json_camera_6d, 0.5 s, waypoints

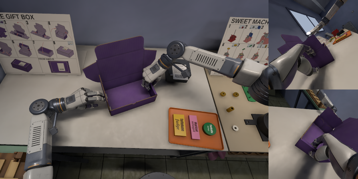R 79 -16 682, -4 49 87, -91 34 -23, 3, tips 17 36 124, 25 55 125, 9 54 124, -10 43 56, -22 42 51. L -166 58 625, 68 11 73, -64 57 51, 47, tips 15 -16 125, 24 -77 126, 7 -78 126, -10 -40 66, -22 -39 60. Camera 631, 3 -50 -87
{"right": {"position": [0.079, -0.016, 0.682], "rotation": [0.414, 0.799, -0.436, -0.909, 0.344, -0.233], "gripper": 0.003, "thumb": [0.017, 0.036, 0.124], "index": [0.025, 0.055, 0.125], "middle": [0.009, 0.054, 0.124], "ring": [-0.010, 0.043, 0.056], "little": [-0.022, 0.042, 0.051]}, "left": {"position": [-0.166, 0.058, 0.625], "rotation": [0.353, 0.816, -0.459, -0.644, 0.567, 0.514], "gripper": 0.047, "thumb": [0.015, -0.016, 0.125], "index": [0.024, -0.077, 0.126], "middle": [0.007, -0.078, 0.126], "ring": [-0.010, -0.040, 0.066], "little": [-0.022, -0.039, 0.060]}}

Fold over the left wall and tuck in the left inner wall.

{"right": {"position": [0.081, -0.009, 0.693], "rotation": [0.416, 0.794, -0.443, -0.909, 0.348, -0.228], "gripper": 0.000, "thumb": [0.020, 0.072, 0.106], "index": [0.020, 0.038, 0.117], "middle": [0.005, 0.040, 0.116], "ring": [-0.011, 0.042, 0.056], "little": [-0.022, 0.042, 0.051]}, "left": {"position": [-0.188, 0.068, 0.629], "rotation": [0.355, 0.817, -0.454, -0.696, 0.556, 0.455], "gripper": 0.047, "thumb": [0.015, -0.015, 0.124], "index": [0.023, -0.078, 0.125], "middle": [0.007, -0.078, 0.126], "ring": [-0.010, -0.040, 0.065], "little": [-0.022, -0.039, 0.060]}}
